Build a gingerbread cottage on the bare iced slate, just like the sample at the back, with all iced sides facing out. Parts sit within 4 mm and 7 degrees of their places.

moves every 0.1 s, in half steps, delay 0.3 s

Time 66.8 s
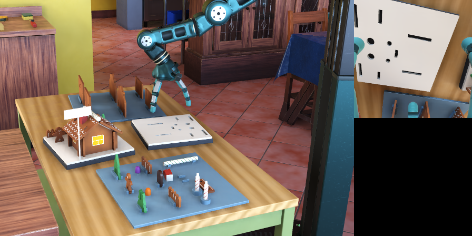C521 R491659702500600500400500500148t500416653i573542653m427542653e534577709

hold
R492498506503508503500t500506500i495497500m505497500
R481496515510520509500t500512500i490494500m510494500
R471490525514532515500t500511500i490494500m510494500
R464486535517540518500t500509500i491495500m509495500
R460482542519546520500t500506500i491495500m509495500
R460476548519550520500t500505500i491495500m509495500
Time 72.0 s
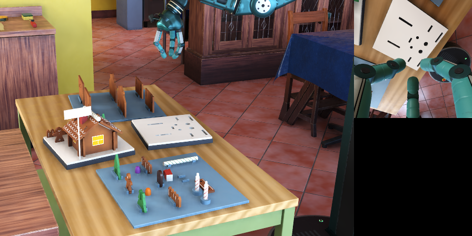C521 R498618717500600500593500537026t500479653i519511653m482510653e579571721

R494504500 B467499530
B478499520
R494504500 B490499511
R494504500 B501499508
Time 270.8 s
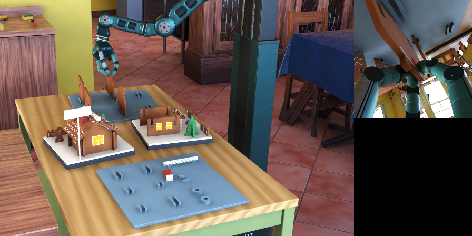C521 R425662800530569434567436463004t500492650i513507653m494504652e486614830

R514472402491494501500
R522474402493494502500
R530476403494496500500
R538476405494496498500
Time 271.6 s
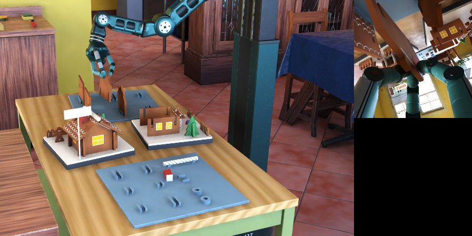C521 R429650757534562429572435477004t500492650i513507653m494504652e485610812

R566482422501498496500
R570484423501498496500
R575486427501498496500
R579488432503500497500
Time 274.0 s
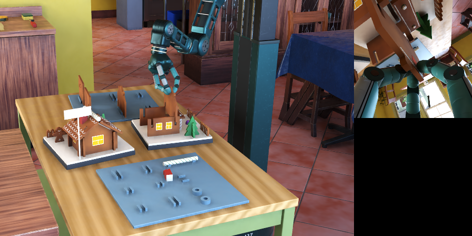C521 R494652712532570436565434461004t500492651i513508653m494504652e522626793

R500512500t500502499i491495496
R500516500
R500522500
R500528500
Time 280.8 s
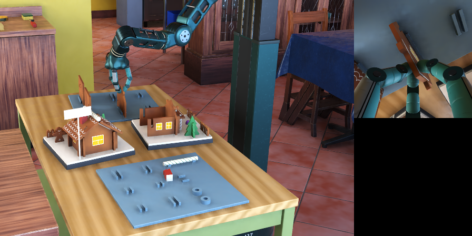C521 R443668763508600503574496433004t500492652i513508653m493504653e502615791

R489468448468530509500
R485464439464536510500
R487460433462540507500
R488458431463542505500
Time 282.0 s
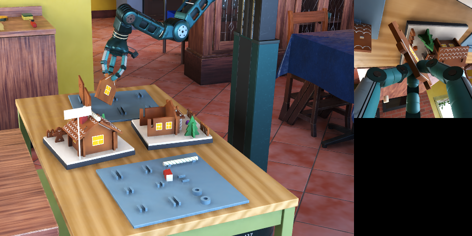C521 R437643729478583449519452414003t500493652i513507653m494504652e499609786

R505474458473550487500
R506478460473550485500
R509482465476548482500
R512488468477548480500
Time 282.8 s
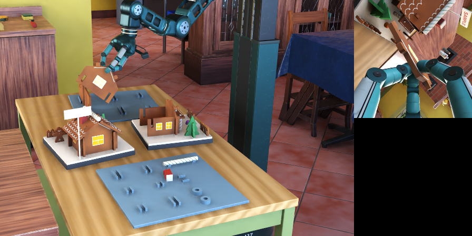C521 R438632709450567445454425452003t500493652i513508653m494504652e500604778

R529510486488548471500
R533512487490548470500
R539514489491546468500
R544516493494546467500
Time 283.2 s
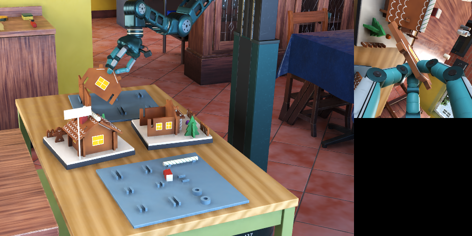C521 R443632704444571457428433483003t500493652i513508653m494504652e502602775

R547518498496544465500
R551520499499544464500
R556520503501542463500
R557518505504542461500
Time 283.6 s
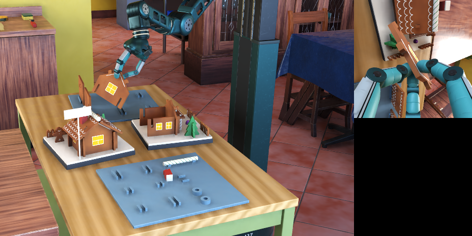C521 R451636702449582472414452516003t500493652i513508653m494504652e503600772

R558518508505540462500
R558516509505538462500
R551512511506532466500
R537508509506522475500
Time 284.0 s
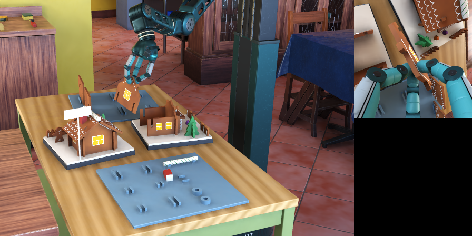C521 R464640703467594486414477545003t500493652i513508653m494504652e504600771

R523504507505512485500
hold
hold
R500498500
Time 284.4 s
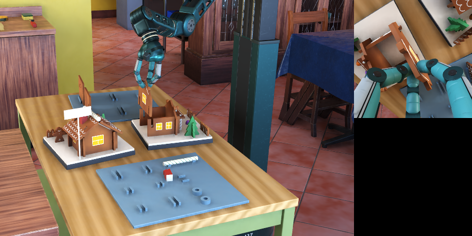C521 R475643705489599496423494564003t500493652i513508653m494504652e505601771

hold
R500510500t500508496i486492492m511493493
R500528500498500501500t500507496i487492493m510494494
R499540502498502501500t500506496i488493493m509495494
R499542502t500506497i488493494m509495495
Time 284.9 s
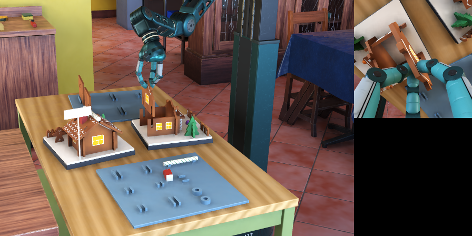C521 R477643705492600497425496566003t500493652i513508653m494504652e505601771

R500536500i489494494m508495495
R500524500t500505497
R500516500t500505497
R500514500m508496495
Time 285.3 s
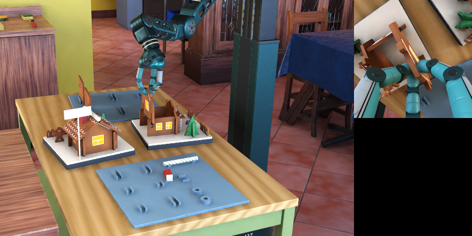C521 R477651705491600496425496566004t500492652i513508653m494504652e506603773

R500512500i490494495
R500512500
R500518500
R500526500
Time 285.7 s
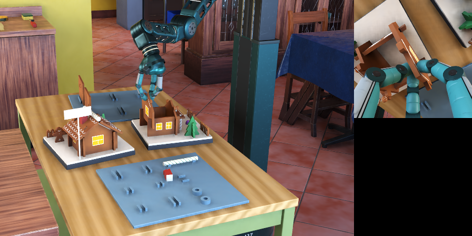C521 R477656705491600496425496566004t500492652i513508653m494504652e506604773

R499528502
R499522502
R500516500
R500510500t500505498m507496496
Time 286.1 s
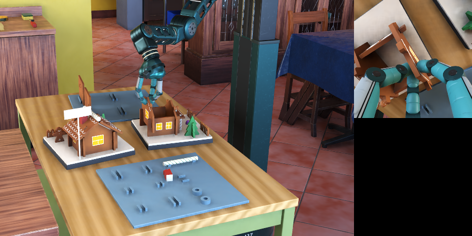C521 R477660705491600496425496566004t500492652i513508653m494504652e507604773

hold
hold
hold
R500502500t500501498i493496496m503498497
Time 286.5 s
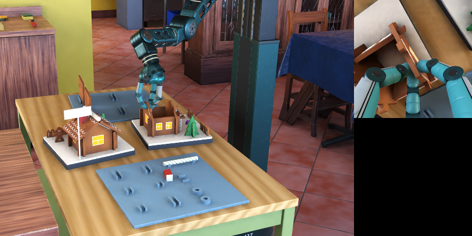C521 R477664705491600496425496566004t500492652i513508653m494504652e507604773

Rt500493500i500500498m495503499
Rt500488500i504502499m490506500
R500500500t500488501i504502499m489506501
Ri504502500m490506502
Rm496502501
Rt500500501
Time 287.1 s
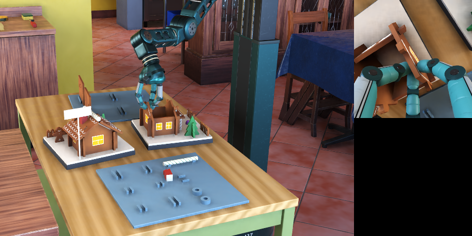C521 R477664705491600496425496566011t500486652i514508652m490506651e507604773

Rt500501500
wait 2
R500484500t500494500i504503500m495503500
R500468500t500488500i509505500m491505500
R498462501t500484500i514508500m486508500
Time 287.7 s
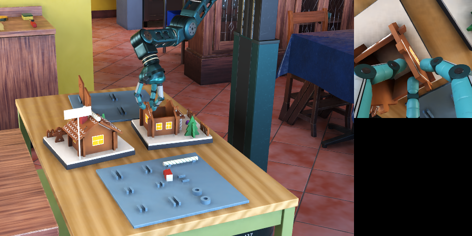C521 R477664705491600496425496566025t500480652i518510652m482510653e507604773

R494460505499500502500t500482500i516509500m484509500
R481458509500496506500t500482500i517510500m483510500
R464462514500494513500t500482500i517510500m483510500
R448468520500488521500t500482500i516510500m484510500
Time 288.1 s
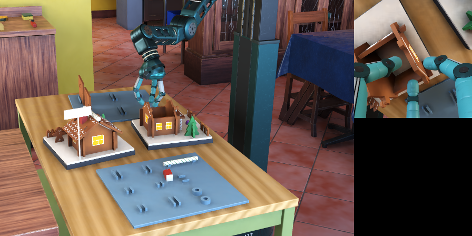C521 R476659705491600496425496566043t500469652i525515652m475515653e507604773

R438478525502484528500t500482500i516509500m484509500
R434488524503480530500t500482500i516509500m484509500
R434494524505478533500t500484500i516509500m484509500
R438496525506476533500t500482500i516510500m484510500
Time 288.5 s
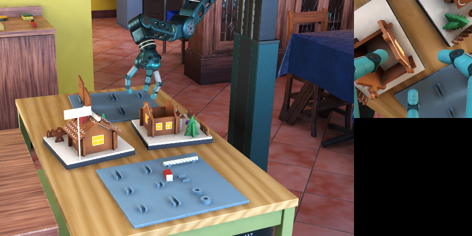C521 R469650708481598495422489562088t500447653i545526653m455526653e505604774

R442498526509476532500t500483498i516509497m484509497
R444500525511476533500t500483495i515509495m485509495
R449500524511474531500t500490496
R453500525512472529500t500494497
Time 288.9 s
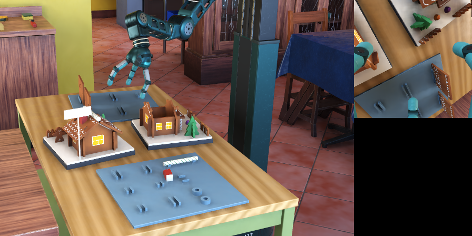C521 R454648714460591493418468548133t500425653i565537653m435537653e503605776

R455500524515472527500
R458502522515474526500
R461502524518474524500
R465504525518472522500
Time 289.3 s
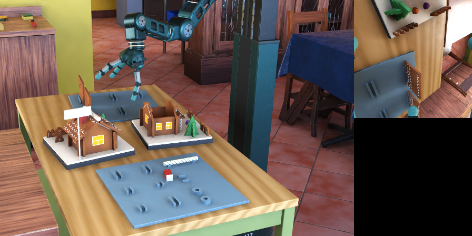C521 R442648719441580490421446528148t500409648i579546648m421546649e503608779

R468504524520472523500
R470506524521472521500
R472506523521472519500
R474508523524470518500
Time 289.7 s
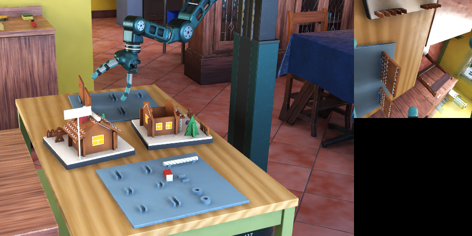C521 R433648724430570486429430504148t500408648i580546648m420546649e504610781

R476508524524472516500
R478512525525472514500
R480514525527472513500
R482514526527472513500
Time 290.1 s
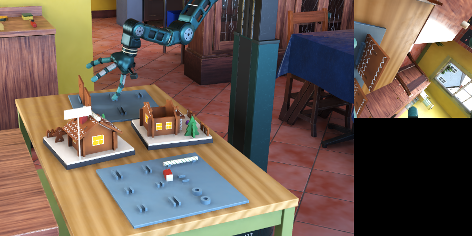C521 R426649730424562480443422476148t500408648i580546648m420546648e504612784

R484516526528474511500
R485518529529474509500
R485520529529474507500
R484522531532474506500
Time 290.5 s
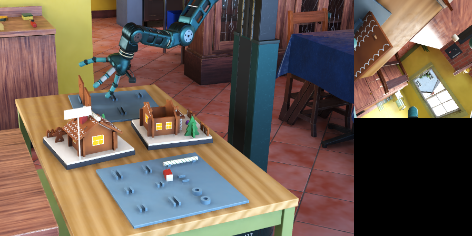C521 R422652735423559475459424449148t500408648i580546648m420546648e505615787

R484524533532476506500
R483528535532476504500
R479530533531476501500
R475530532529480501500
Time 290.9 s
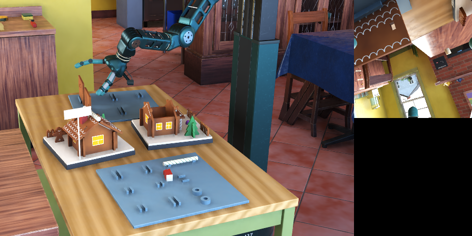C521 R418657741425560473475437426148t500408648i580546648m420546648e505616789

R472528529525484501500
R475524520515490500500
R481516509506496500500
R490506505
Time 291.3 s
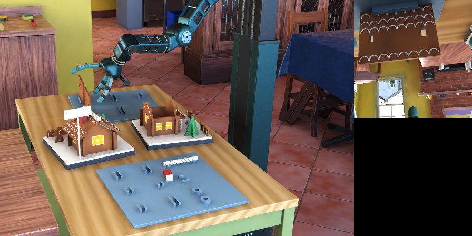C521 R414663749429566475491456411148t500408648i580546648m420546648e503616791

hold
hold
hold
R489510495
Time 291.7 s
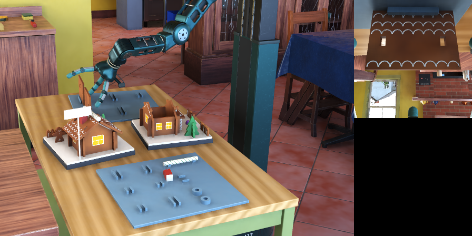C521 R409667752430567477495463407148t500408648i580546648m420546648e500614791

R480520492499500502500
R478520491
R483516493
R492508498
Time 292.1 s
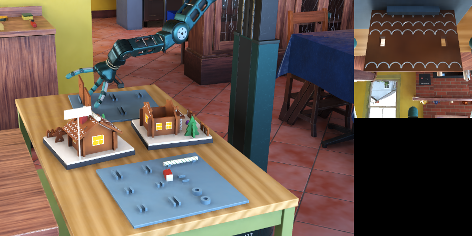C521 R408668751430567477495463407148t500408648i580546648m420546648e499612790

hold
hold
hold
R500500500t500505503i497498502m504498502
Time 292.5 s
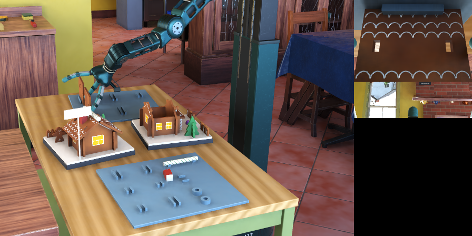C521 R405671750429567477495463407148t500408648i580546648m420546648e494606787

Rt500510504i492496504m509495504
Rt500513504i489494504m511493504
Rt500504501i499499500m501499500
Rt500499500i497498501m502499501
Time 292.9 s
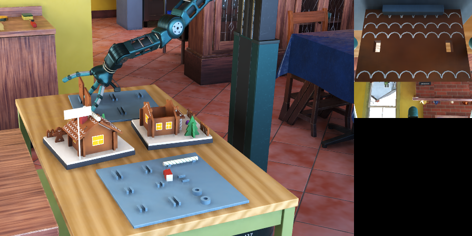C521 R405671750429567477495463407148t500410649i579545649m422545649e494606787

Rt500502501i492495503m505497502
Ri491495504m507496503
Rt500512504i486492505m513493504
Rt500513504m510494503
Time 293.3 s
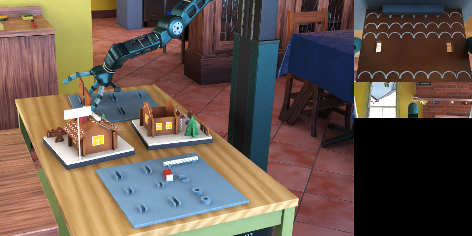C521 R405671750429567477495463407148t500416651i574543650m428542652e494606787

Ri488493504
Rt500511503
hold
hold
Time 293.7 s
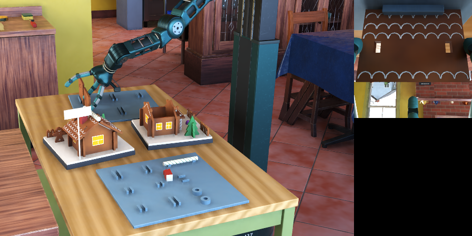C521 R405671750429567477495463407141t500417652i572542652m440535656e494606787

R500480500
R501460498
R509444490496502499500
R519430481492506498500
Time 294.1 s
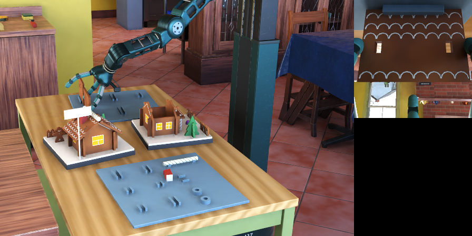C521 R405671750429567477495463407139t500417652i573542652m442534656e494606787

R529424467485512495500
R536422452477518493500
R542432440468526488500
R546444433463532484500
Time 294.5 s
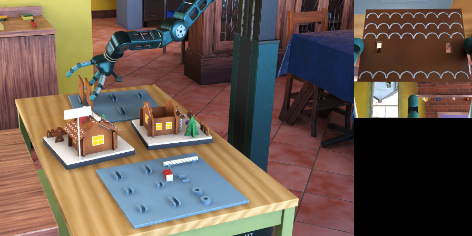C521 R408657747429567476492459409139t500417652i573542652m442534656e497610788

R549458429464536481500
R550470432465536479500
R555480435466538475500
R561488437469538472500
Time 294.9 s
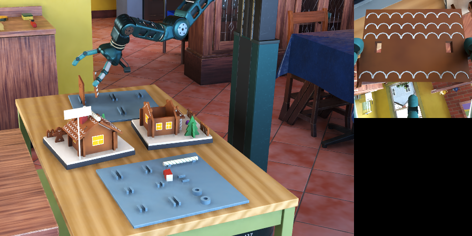C521 R417644734430567474470440426139t500417652i573542652m442534656e498607783

R566494441472538468500
R570500444475538465500
R575504448480536464500
R580508449483536461500i487491505
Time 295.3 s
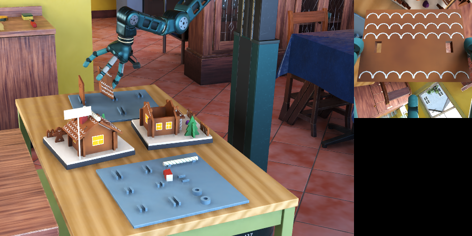C521 R430640720437574477440434455139t500417652i573542652m442534656e499599775

R587510454486534458500
R590512459490532457500
R592516466495530456500
R595518471496528457500
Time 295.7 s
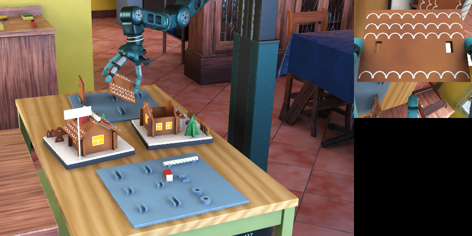C521 R448642708453586481415450485139t500418652i573542652m442534656e500593769

R593524483499524456500
R590534492503520457500
R577548507505516464500
R561558519504512472500
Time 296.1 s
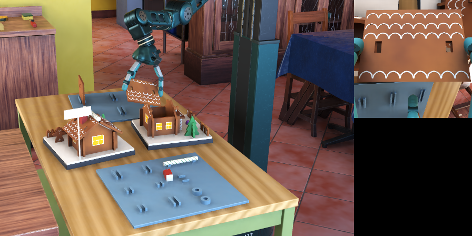C521 R470646701479597486402480507139t500418652i573542652m442534656e501588765

R537554524501506484500
R514540521500502494500
R505522512499500498500
Ri487491504
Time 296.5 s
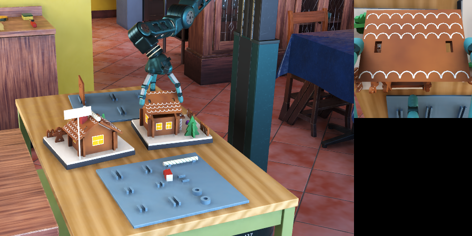C521 R486657703502600490402504518139t500418652i573542652m442534656e504592766

hold
hold
R499500502498494508500
R499502504495488515500
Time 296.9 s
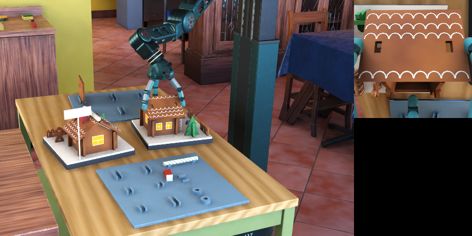C521 R487661705504599490402505518139t500418652i573542652m442534656e505597768

R501502502495488517500
R501502502495488517500
R501504502
R499504504i487491504
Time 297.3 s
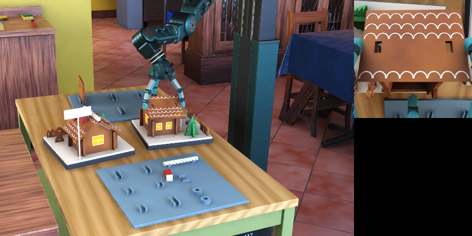C521 R487661705497599488401499513139t500417652i573542652m442534656e507600769

R496502501i487491504
R496502501i487491504
R496500499i487491504
R496500501i487491505
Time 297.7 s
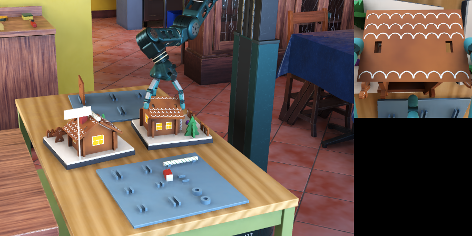C521 R487662706492599486401493509139t500417652i573542652m442534656e509604771

R498500501501502498500i487491505
R498502501501504496500i487491504
R499506504502506492500i487491504
R501508509504508489500i487491504
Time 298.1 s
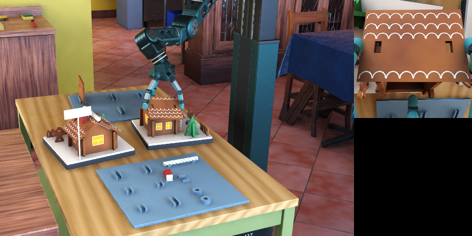C521 R486662706492599486401493509139t500417652i573542652m442534656e509603771

R504506507503508490500i488491504
R503504505502506492500i488491504
R501502502i488491504
R498500499501502498500i488491504
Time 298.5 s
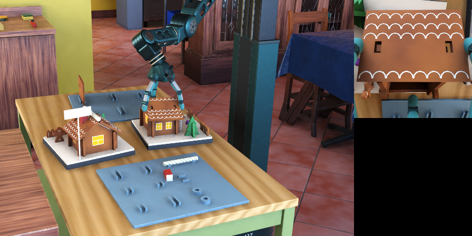C521 R486664707498599488401499514139t500417652i572542652m442534656e507602771

Ri488491504
R496500499501500498500i488491504
Ri488491504
R498500501501502498500i488491504
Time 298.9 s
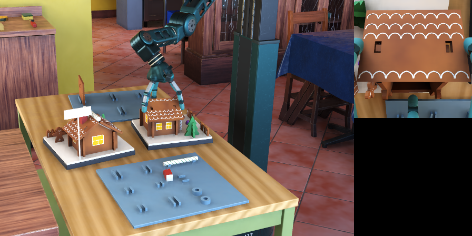C521 R486664707500599489401502516139t500417652i572542652m442534656e506601770

R501502502501504496500t499510503i488491504
R503502503502504494500t499510503i487490504
Rt499510503i487490505
Ri487490505
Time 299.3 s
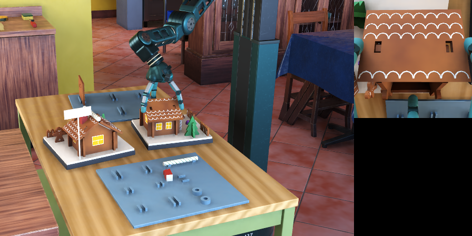C521 R486664707501599490402503517139t500417652i573542652m442534656e505599770

Rt499510503i487490505
R499502502502502499500i487490505
Ri487490505
Rt499510502i487490504
R501502502501500498500t499510502i487490504
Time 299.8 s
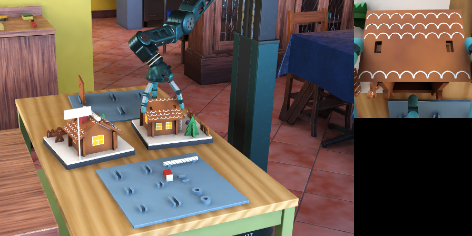C521 R486664707503599490402505518139t500417652i573542652m442534656e504598770

R502496499t499510502i487490504
R502488492t499510503i487490505
R504484489501500498500t499510503i487490505
R503484490501502496500t499510503i487490505
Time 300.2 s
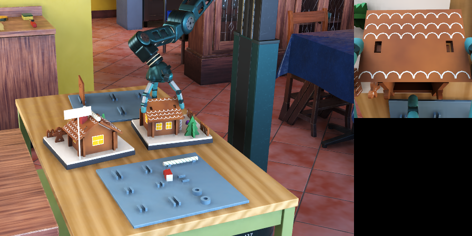C521 R486664707504599490402506519139t500418652i573542652m442534656e504598770

R502490494t499510503i487490504
Rt499510503i488490504
Rt499510503i488490504
R500498500t499511503i488491504
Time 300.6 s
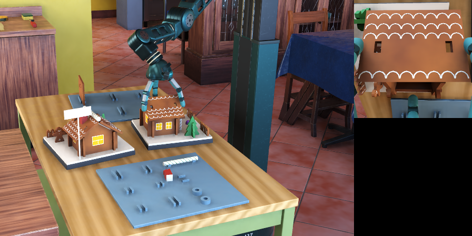C521 R487661705506599491402507520139t500417652i572542652m442534656e504595768

Rt499511503i489491504
R500500500498498501500t499511503i489491504
R500500500495494509500t499511503i489491504
R499500502493488517500t499511503i489490504
R501500502494486521500t499511503i489490504
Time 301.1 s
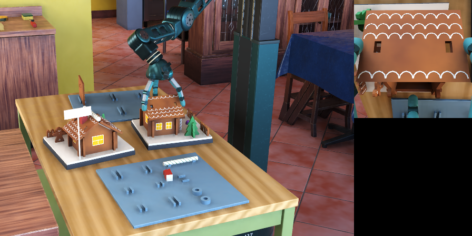C521 R487661705506599491402507520139t500417652i572542652m442534656e503594767

R501500502494488519500t499511503i489490504
R501502502495492511500t499511503i489490504
R499504502t499511503i489490504
R496504501t499511503i489490504
